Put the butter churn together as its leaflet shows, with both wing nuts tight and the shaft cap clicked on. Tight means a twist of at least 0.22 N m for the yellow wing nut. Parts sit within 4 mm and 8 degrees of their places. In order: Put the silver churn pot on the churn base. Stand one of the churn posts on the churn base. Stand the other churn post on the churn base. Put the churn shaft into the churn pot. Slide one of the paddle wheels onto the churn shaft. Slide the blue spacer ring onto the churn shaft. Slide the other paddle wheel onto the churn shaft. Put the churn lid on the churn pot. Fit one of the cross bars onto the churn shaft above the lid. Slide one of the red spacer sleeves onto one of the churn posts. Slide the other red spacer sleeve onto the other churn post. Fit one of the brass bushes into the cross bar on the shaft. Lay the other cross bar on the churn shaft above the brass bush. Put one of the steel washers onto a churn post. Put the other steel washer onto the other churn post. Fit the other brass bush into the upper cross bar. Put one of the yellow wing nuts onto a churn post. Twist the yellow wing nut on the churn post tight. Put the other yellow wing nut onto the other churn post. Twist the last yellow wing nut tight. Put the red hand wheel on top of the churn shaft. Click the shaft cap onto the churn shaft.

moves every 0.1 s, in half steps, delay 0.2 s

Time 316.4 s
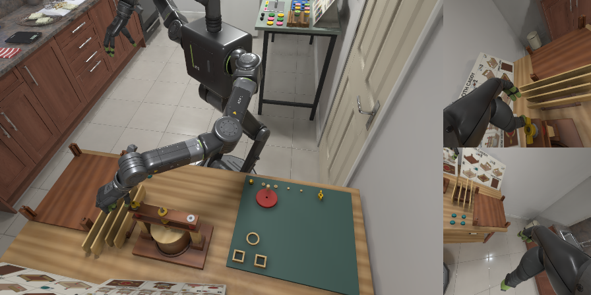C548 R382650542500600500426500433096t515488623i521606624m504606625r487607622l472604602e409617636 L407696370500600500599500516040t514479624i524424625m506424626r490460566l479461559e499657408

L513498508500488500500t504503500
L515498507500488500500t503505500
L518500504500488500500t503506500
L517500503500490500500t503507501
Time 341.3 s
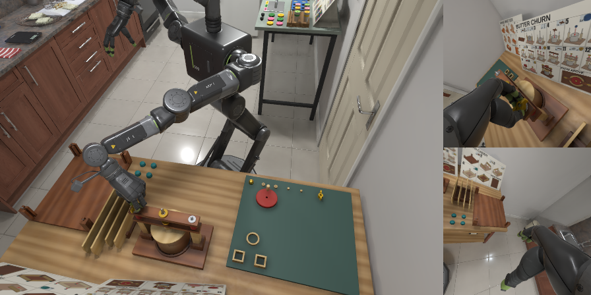C548 R382650543500600500426500433096t515488623i521606624m504606625r487607622l472604602e409617636 L420700370500600500413500549009t515467624i524440626m506447624r490458556l478459551e456648436

Lt500501500i500499500m500499500r500501500
Lt500501500i501499500m500498500
Lt500501500i500498500m500498500
Lt500502500i500498500m500497500
Lt500506500i500494500m500490501r500500502l500501501
Lt500511500i499490500m500481501l500501504
Lt500513500i499487499m500480501r500501506l500501503
Lt501509500m500487500r500501504l501501506
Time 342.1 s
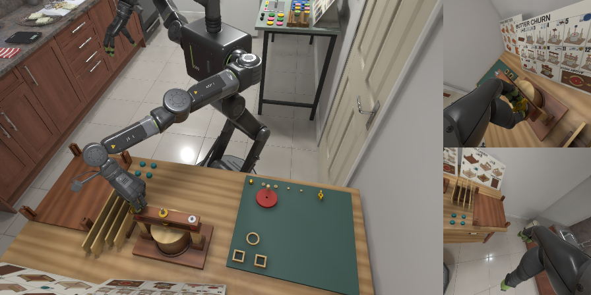C548 R382650543500600500426500433096t515488623i521606624m504606625r487607622l472604602e409617636 L420700370500600500413500549020t514472624i525435626m506440624r490459557l478459552e456648436

Lm500495500
Lr500500502l501501504
Lr500500502l500500502
Lr500500502
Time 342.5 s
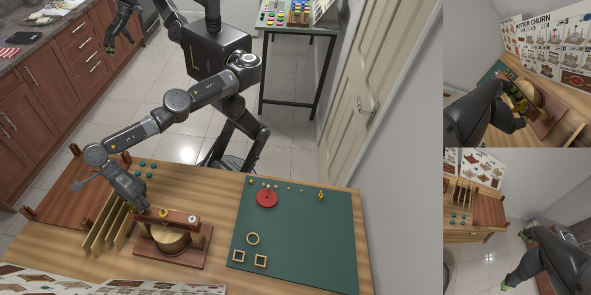C548 R382650543500600500426500433096t515488623i521606624m504606625r487607622l472604602e409617636 L420700370500600500413500549045t515483624i524423625m506424625r490460562l479461558e456648436

Lr500500502l500500501
Lr500500502
hold
Lt500499500
L502492499t500497500i500501500
L502480499t500490499i499505500m500504500r500500499l500500498e515502480
L504470499t500497500i500501500m500501500r500500501l501500500e528506470
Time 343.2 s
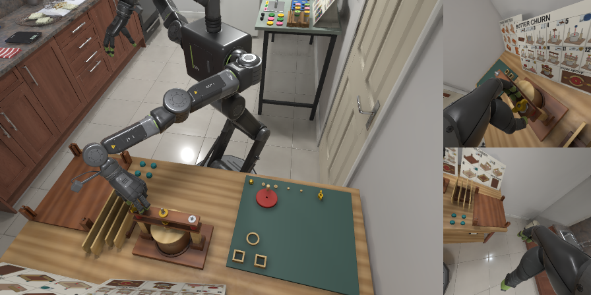C548 R382650543500600500426500433096t515488623i521606624m504606625r487607622l472604602e409617636 L420700370500600500413500549044t515483624i524423625m506424625r490460566l479461560e456648435

L504466499t500490498i499505499m500505499r500500499l500500498e523498474
L504472499500498500500t500504500i500499500m500500501r500500501l500500501e493480510
L503482500e473472531
L502492503500498500500m500498501e480482527
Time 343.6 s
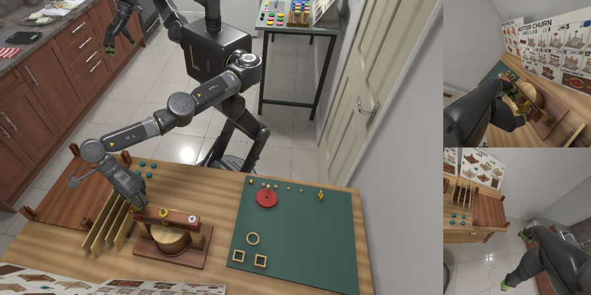C548 R382650542500600500426500433096t515488623i521606624m504606625r487607622l472604602e409617636 L420694369500600500413500548032t515474623i523428625m506427625r490460565l479461558e459647432

Lt500503501
hold
hold
hold
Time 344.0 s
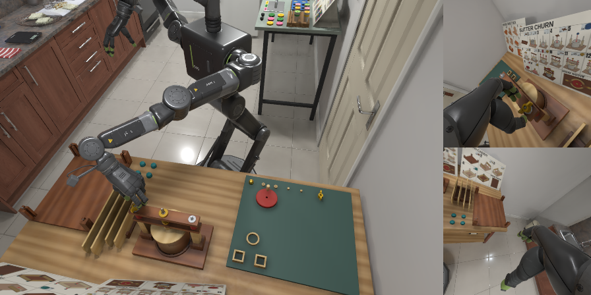C548 R381650543500600500426500433096t515488623i521606624m504606625r487607622l472604602e409617636 L420693370500600500412500548041t515481624i523426625m506426626r490460566l479461560e456645435

hold
L498502497500508500500e531524464
L498504497500514500500
L502506496500518500500
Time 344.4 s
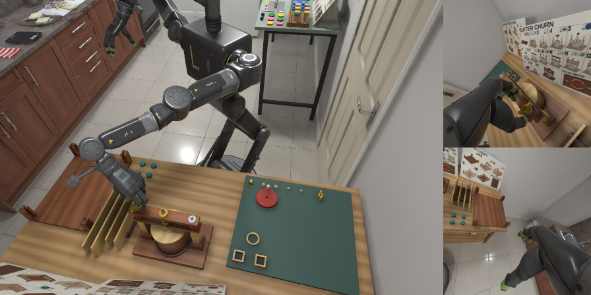C548 R382650543500600500426500433096t515488623i521606624m504606625r487607622l472604602e409617636 L419693370500600500413500549041t515481625i523426625m506426626r490460566l479461560e458646433

L503510498501518502500
L504518499501516502500
L503524500501512502500
L501524502
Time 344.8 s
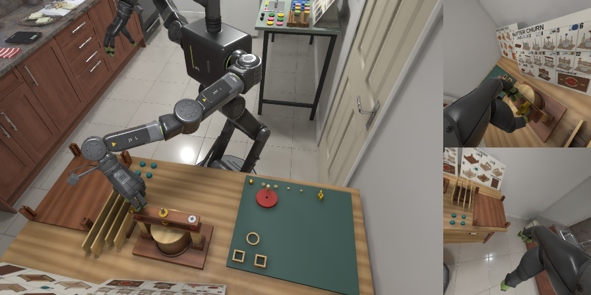C548 R382650542500600500426500433096t515488623i521606624m504606625r487607622l472604602e410618636 L420696369500600500420500560041t515481625i523426625m506426626r490460566l479461560e467653424

L502518499500502500500
L502512499
L502506499
L503502500
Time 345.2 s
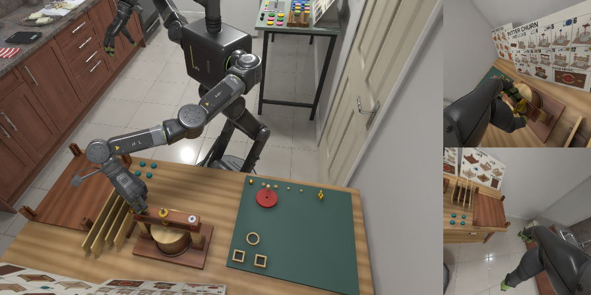C548 R382650543500600500426500433096t515488623i521606624m504606625r487607622l472604602e410618636 L419700369500600500421500561041t515481625i523426625m506426626r490460566l479461560e468655423

hold
hold
hold
Lt500496500i500502501m500504500
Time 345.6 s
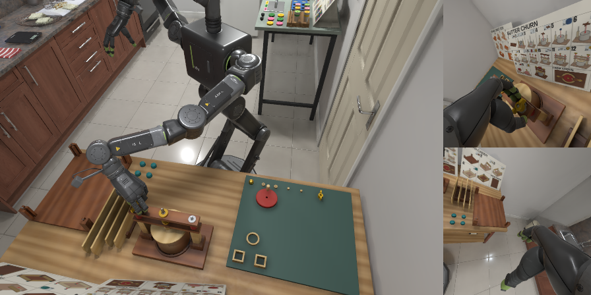C548 R382650543500600500426500433096t515488623i521606624m504606625r487607622l472604602e409618636 L420700369500600500421500561041t515481625i523426625m506426626r490460566l479461560e469656423

Lt500494500i500504501m500506500
Li500505500
Lt500495500i500507500m500506500
Lt500495500i500507500m500506500
Li500506500m500506500
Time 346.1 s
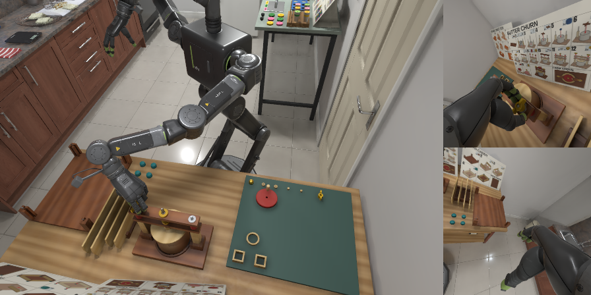C548 R382650543500600500426500433096t515488623i521606624m504606625r487607622l472604602e409618636 L420700369500600500421500561027t515474625i524432626m506433626r490460566l479461560e469656423

Lt500495500i500507500m500506500
Lt500495500i500507500m500506500
Lt500495500i500507500m500506500
Lt500500499i500502499m500506499
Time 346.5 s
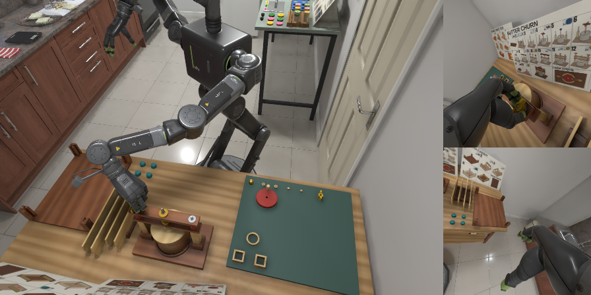C548 R382650543500600500426500433096t515488623i521606624m504606625r487607622l472604602e410618636 L420700369500600500421500561016t515470625i524439626m506440626r490460566l479461560e469656423

Lt500498499i500503499m500501499
Lt501485496i498509497m500506497r500500499l500500499
Lt502473491i498514496m499510495r500500497l501500497
Li497514495m499511495
Lt502476491m499512494r500500497
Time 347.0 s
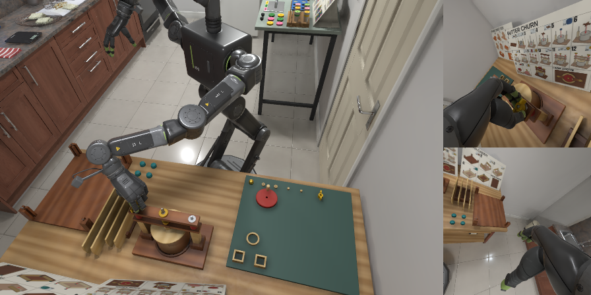C548 R382650543500600500426500433096t515488623i521606624m504606625r487607622l472604602e410618636 L420700369500600500421500561012t515468624i524441626m506442626r490460565l479461559e469656423

Lr500500497l501500498
Lt503476491i497514495l500500498
Lt503475490i498515494r500500497l500500498
Lm500513493r500500497l500500498
Lt503474490i497515494l500499498
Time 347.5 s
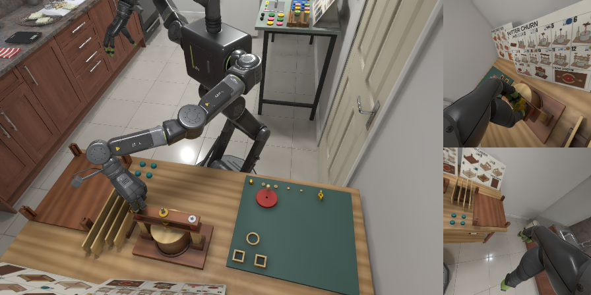C548 R382650543500600500426500433096t515488623i521606624m504606625r487607622l472604602e410618636 L420700369500600500421500561011t515468624i524441626m505442626r491460561l479461555e468655423

L502498499500510500500t503473489i496515494m500514493r499499497l500499498
L502498499501526502500l500499498
L503498498501544502500t504472489i496516494e559516458
L504498499501558502500t504472488i495517493r500499499l500499499
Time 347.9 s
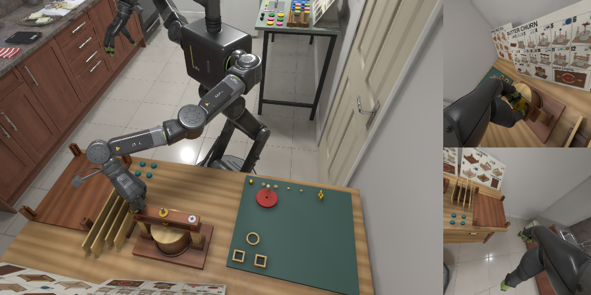C548 R382650543500600500426500433096t515488623i521606624m504606625r487607622l472604602e409618636 L419700369501600500423501564010t515467624i525442626m505443625r490460558l479460553e471657421

L503498500500568500500t503471488
L503498500500572500500
L502498499501572502500t500471487i496520492m501512493r500498499
L502498499501572502500t499470486i496522491m501512493e576504468
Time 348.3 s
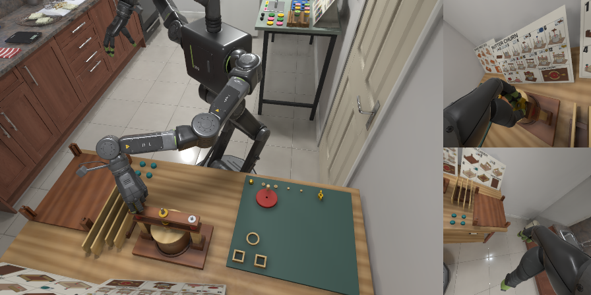C548 R382650543500600500426500433096t515488623i521606624m504606625r487607622l472604602e409618636 L420700369501600499454501589009t518467624i524440626m505445625r490459557l478459551e486660413

L500500500501572502500t497470486
L498500501501572502500i493521491m499509494
L500500500503574500500i492522490m499505497
L500500500503574500500
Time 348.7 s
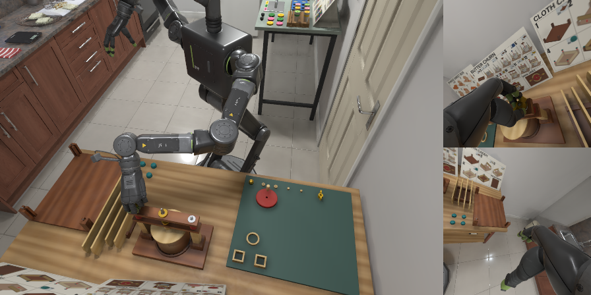C548 R382650542500600500426500433096t515488623i521606624m504606625r487607622l472604602e409618636 L420700369500600499507501600006t518466624i527440626m507449623r490457556l478459551e499661408

L500500500500572500500e554498489
L498498501500572500500
L500498503501572502500t503469486
L501498502501574502500
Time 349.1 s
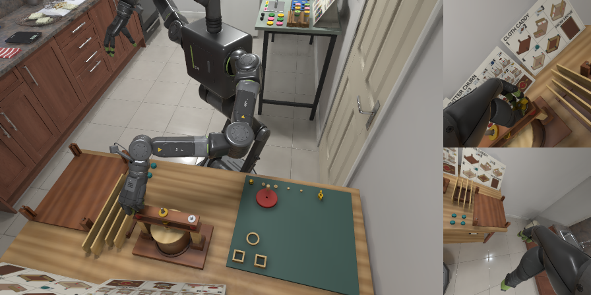C548 R382650542500600500426500433096t515488623i521606624m504606625r487607622l472604602e409618636 L420700369501600499553500585006t515466624i531444625m507447623r490457556l478459551e510661406

L501498502501574502500
L501498502500574500500t504469486i489520491
L500498503500572500500
L500498503500572500500
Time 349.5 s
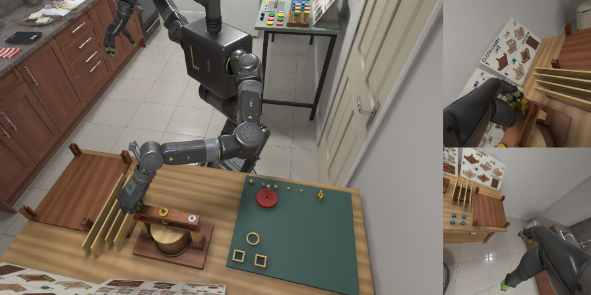C548 R382650542500600500426500433096t515488623i521606624m504606625r487607622l472604602e409618636 L420700369500600500584500555006t516466624i530443625m507447623r490457556l478459551e515662405

L501500502500562500500t502473488i493521491m500503498l500499499
L501500502500546500500t499477490i494519492m500499500
L501500502499532498500t498473488i494521491m500499500
L501500504499526498500t497470486i494523490m500500501
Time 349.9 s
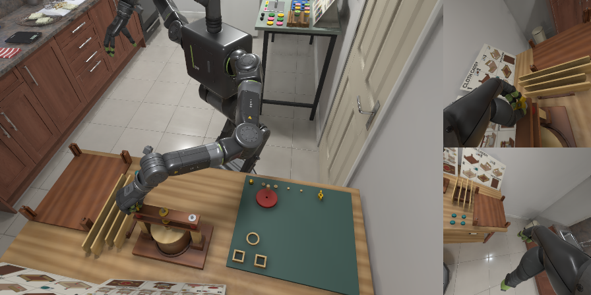C548 R382650542500600500426500433096t515488623i521606624m504606625r487607622l472604602e409618636 L420700369499600500599501515006t520466624i526440626m506450622r490457556l478458551e512662406

L501500502499524498500t497470486m500501500
L501500502499524498500i499524491
L500500500500536497500t495473488i504521492m501498501
L501500502500554497500t493477490i504520493m501497501
